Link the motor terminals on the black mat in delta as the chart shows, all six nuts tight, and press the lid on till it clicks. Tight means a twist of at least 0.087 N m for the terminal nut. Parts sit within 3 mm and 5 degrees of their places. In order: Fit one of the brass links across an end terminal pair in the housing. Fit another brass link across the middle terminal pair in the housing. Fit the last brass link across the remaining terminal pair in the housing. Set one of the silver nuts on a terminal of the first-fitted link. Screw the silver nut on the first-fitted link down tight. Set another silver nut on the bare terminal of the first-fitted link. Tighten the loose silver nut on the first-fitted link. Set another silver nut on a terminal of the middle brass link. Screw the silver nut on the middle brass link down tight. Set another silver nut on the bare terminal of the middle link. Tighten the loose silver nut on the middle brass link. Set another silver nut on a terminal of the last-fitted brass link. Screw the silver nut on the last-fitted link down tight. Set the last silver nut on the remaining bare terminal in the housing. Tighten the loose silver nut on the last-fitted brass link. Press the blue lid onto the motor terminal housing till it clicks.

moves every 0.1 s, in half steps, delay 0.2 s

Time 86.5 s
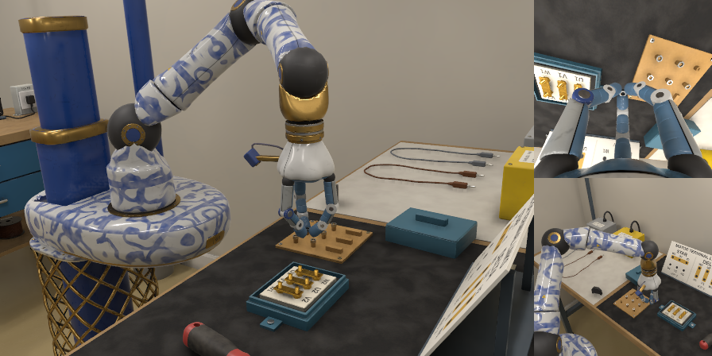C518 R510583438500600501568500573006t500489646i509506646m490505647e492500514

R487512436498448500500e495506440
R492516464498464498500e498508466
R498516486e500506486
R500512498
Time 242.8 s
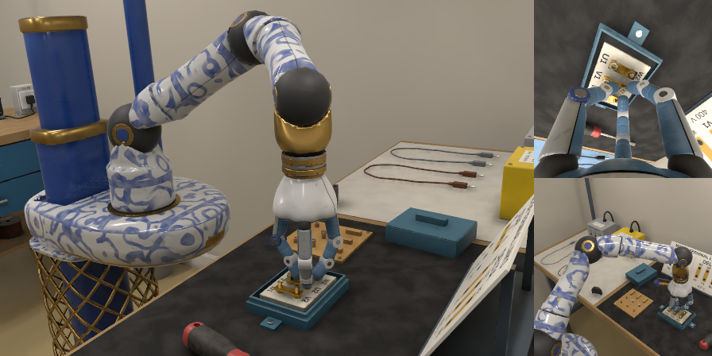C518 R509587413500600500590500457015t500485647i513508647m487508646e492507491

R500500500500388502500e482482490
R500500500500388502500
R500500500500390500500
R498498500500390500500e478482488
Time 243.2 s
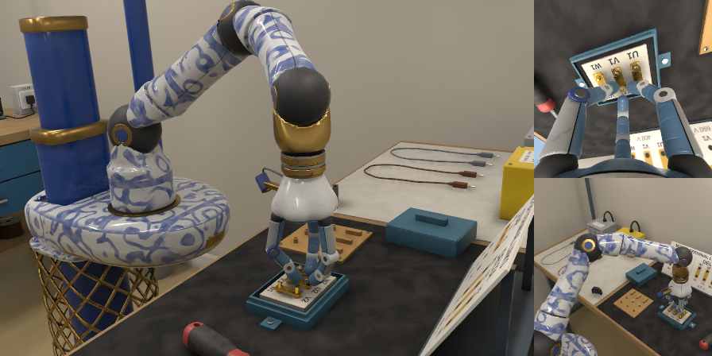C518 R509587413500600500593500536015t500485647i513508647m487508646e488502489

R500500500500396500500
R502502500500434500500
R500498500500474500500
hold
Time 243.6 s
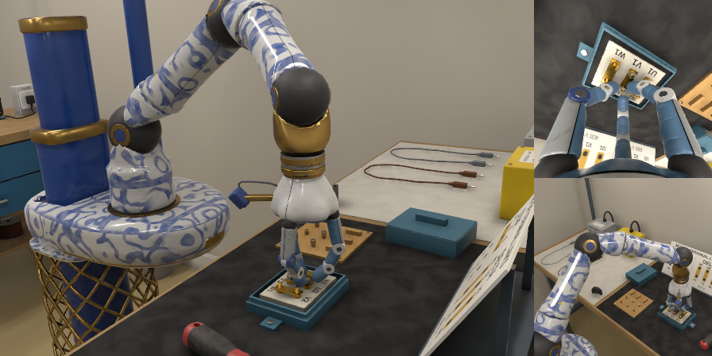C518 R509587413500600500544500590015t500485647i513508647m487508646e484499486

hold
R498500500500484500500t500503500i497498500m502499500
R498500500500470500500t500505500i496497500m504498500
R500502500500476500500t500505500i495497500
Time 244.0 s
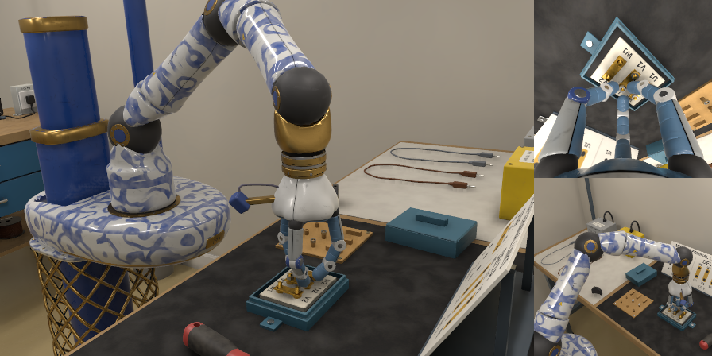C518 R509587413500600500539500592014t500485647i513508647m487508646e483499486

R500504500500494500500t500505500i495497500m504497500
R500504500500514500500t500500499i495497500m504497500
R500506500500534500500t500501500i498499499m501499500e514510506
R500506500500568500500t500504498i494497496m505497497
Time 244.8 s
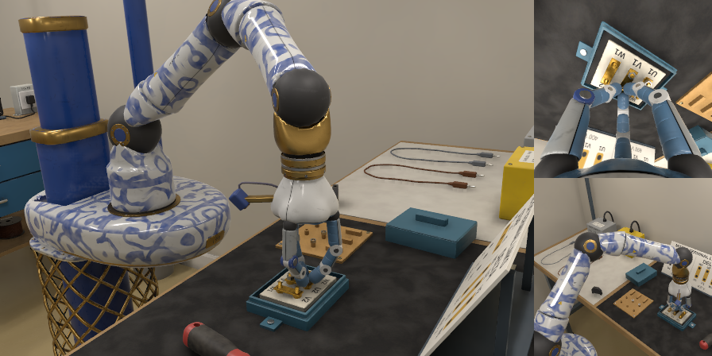C518 R509588413500600500572500569003t500490646i508504646m492505646e487501488

R500508500500616500500i494497498m505497498
R500508500500616500500t500502499i493497497m506496497e524528510
R498508500500616500500t500503499i492496496m507496496e524530510
R498508500500618500500t500504498i491496495m508495495e524530508
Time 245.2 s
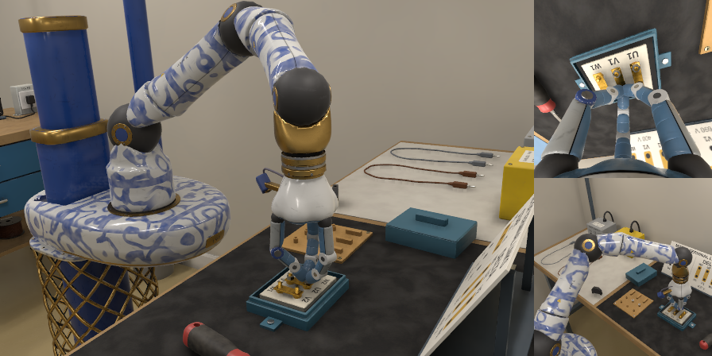C518 R509587413500600500600500495000t500494644i506503645m493504645e491506491

R498510500500618500500i491495495e522530508
R500510500500616498500e520528506
R500510502502616498500t500504498e520530506
R498510502502616500500e520530506
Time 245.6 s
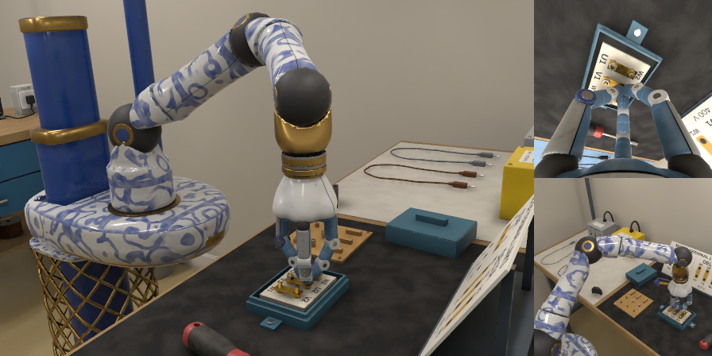C518 R509587413500600499564500423000t500495644i506504645m494504645e496511492

R498510502502616500500e518530506
R500510502500616500500e516528506
R500510502500614500500e516528504
R500510502502616500500e516530504
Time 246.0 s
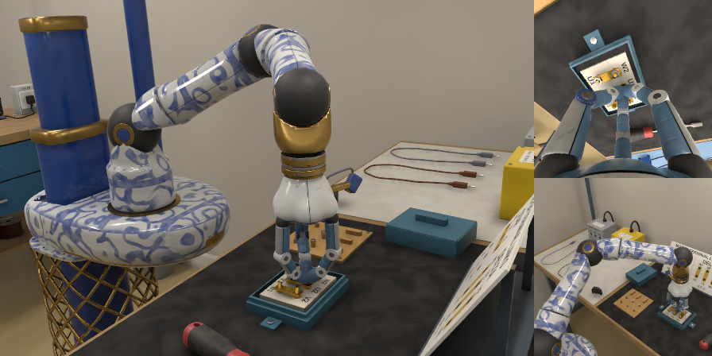C518 R509587413501600500487500401000t500495644i506504645m494504645e499516494

R500510502502616500500e514530502
R500510502502616500500e512528502
R500510504500616500500e512526504
R500510502500618500500e512526504
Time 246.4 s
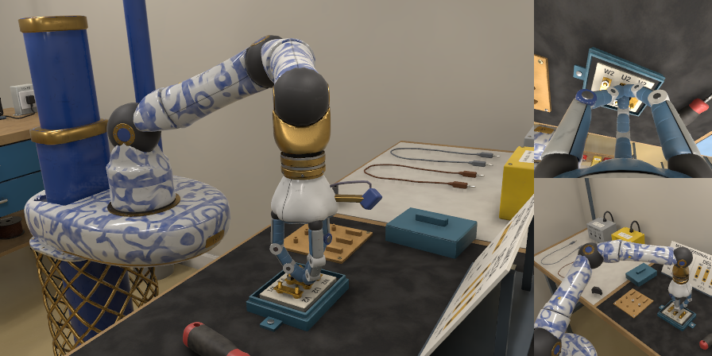C518 R509587413500600500419500442000t500495644i506504645m494504645e501521494

R500510502502616500500e510526502
R502510502502616500500e510528500
R502510502500616500500e510528502
R502510502500616500500e508524502
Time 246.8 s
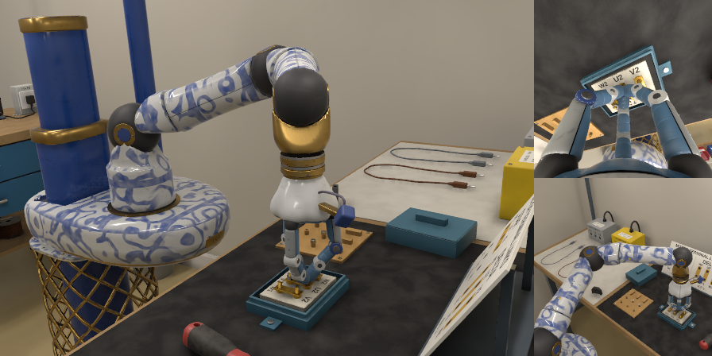C518 R509587413500600500402500520000t500494644i505503645m494504645e503526494

R502510502502608500500e506520500
R502510502502570500500
hold
R502510502500506500500
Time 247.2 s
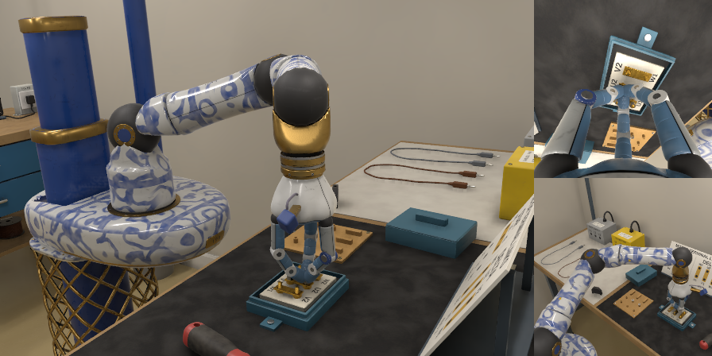C518 R509587413500600500444500583000t500494644i505504645m494504645e504529494

hold
hold
R502508500
R502504500502498500500t500501499i495497497m504497497
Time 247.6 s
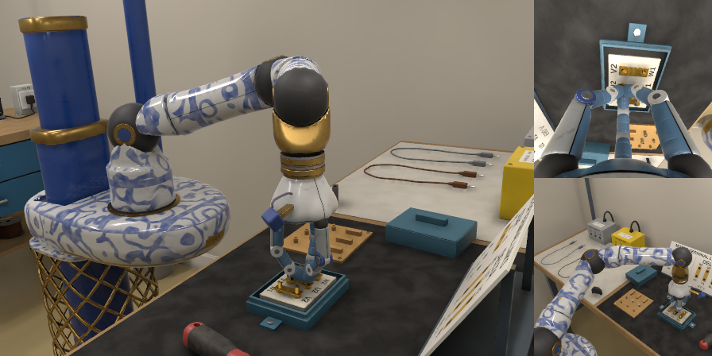C518 R509587413500600499449501586000t500494644i506503645m494504645e504529495

R502502500502488500500t500495501i502501500m498501500
R502500500500472500500t500491502i507504501m494503501
R502500500500438500500i508505502m494503502e498492502
R500500502500406500500t500495502i507504502
R500500500500390500500i503502501e494484500
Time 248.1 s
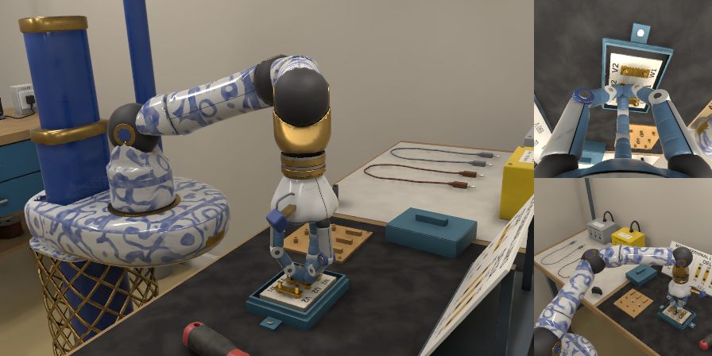C518 R509587413500600500436500577007t500488646i509505645m490506645e504528494

R500500500500388500500
R500500500500388500500e494484500
R500498500500386500500
R500500500500386500500
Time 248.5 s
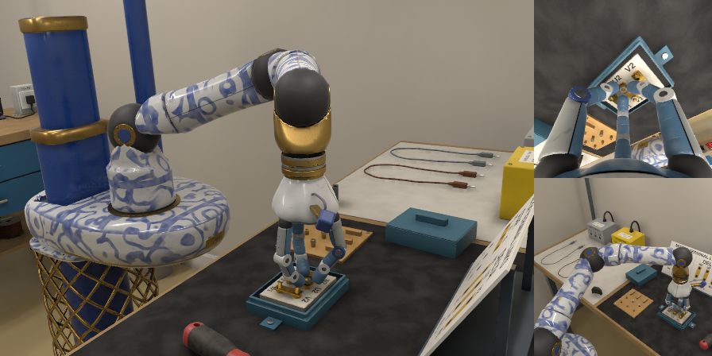C518 R509587413500600500401500510015t500484647i513508647m487507647e502524494

R500500500500386500500e490478498
R498500500500386500500
R500498500500386500500e490480498
R500498500500386500500
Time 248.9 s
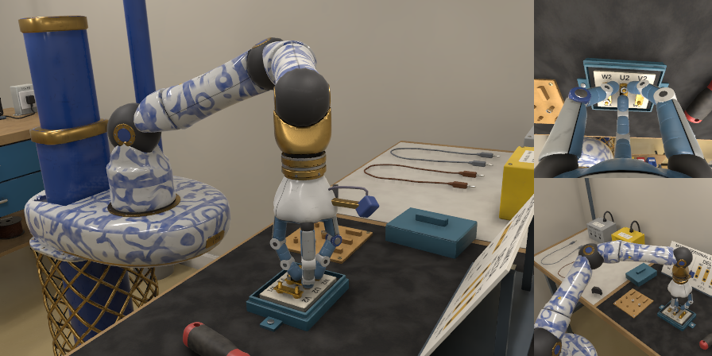C518 R509587413500600500418500442015t500484647i513508647m487507647e501520494

R500500500500388500500
R498500498500388500500e486478496
R500500500500386502500
R500500500500386502500e486480496
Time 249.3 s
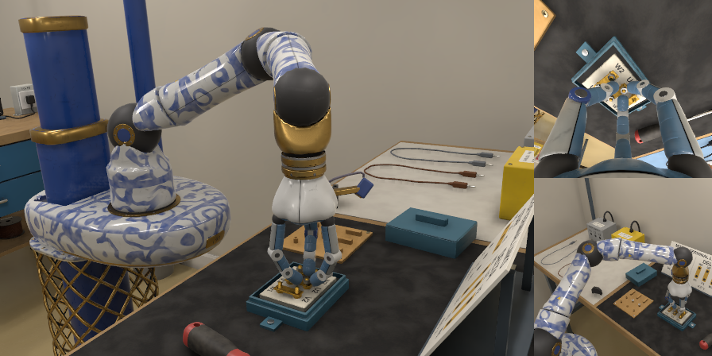C518 R509587413500600500496500400015t500485647i513508647m487507647e497514493

R500498500500386500500
R500498500500386500500e484476494
R500498500500386500500
R500500500500388500500
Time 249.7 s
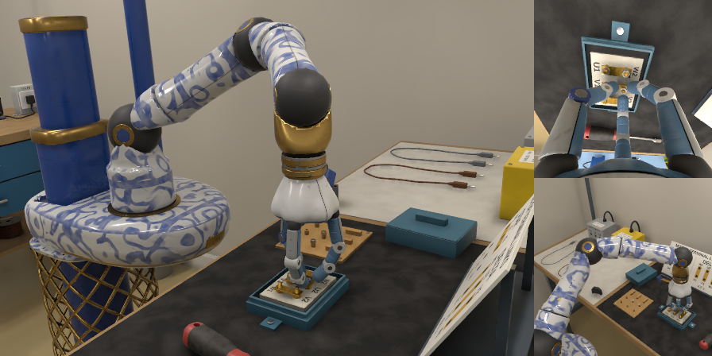C518 R509587413500600500571500430015t500485647i513508647m487507647e494509492

R498500498500388500500e480480490
R500500500500386500500
R502500500500386502500
R500498500500388500500e480480490
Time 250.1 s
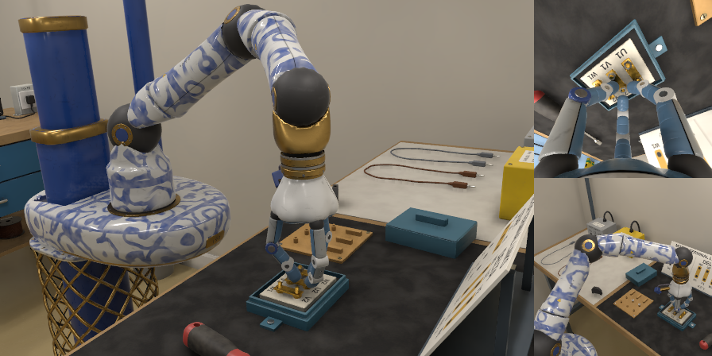C518 R509587413500600500600500504015t500485647i513508647m487507647e490504490

R500498500500388500500
R500500500500386500500
R500500500500394500500e480482490
R500500500500432500500
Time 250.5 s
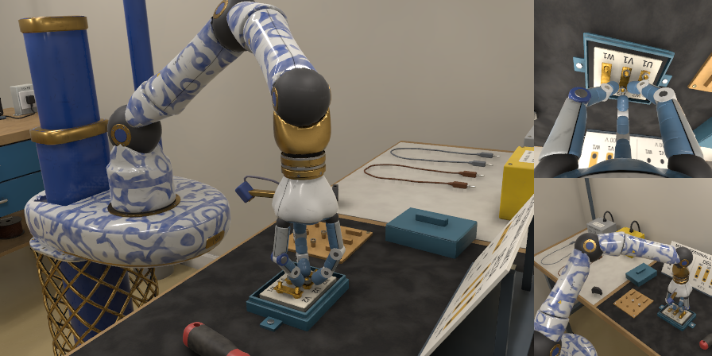C518 R509587413500600500566500575015t500485647i513508647m487507647e485500487

R500500500498474500500
hold
R500500500500500500500
R500500500
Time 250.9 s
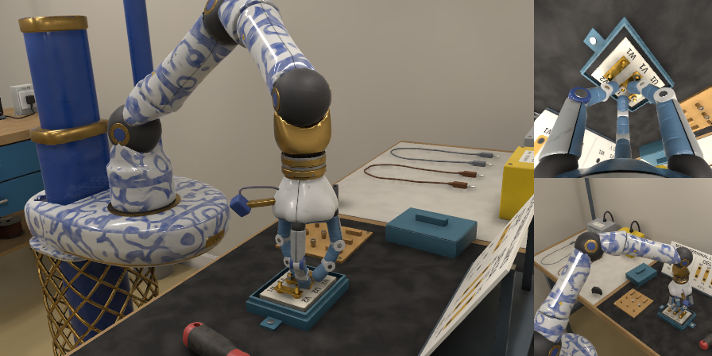C518 R509587413500600500530500595015t500485647i513508647m487507647e484498486

R500500500500504500500t500504500i497498500m503499500
R500500502500522500500t500506500i495497500m505497500
R500500500500536500500t500506500
R500500500500528500500t500506500i495497500m505497500
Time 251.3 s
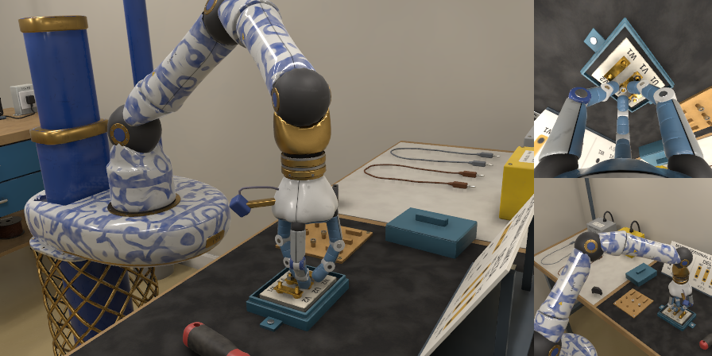C518 R509587413500600500531500595014t500485647i513508647m487507647e484498486

R500500500500512500500t500501499m505497499
Rt500504497i495497497m505497497
R500504500500502500500t500507496i492495495m508496495
R498508500500516500500
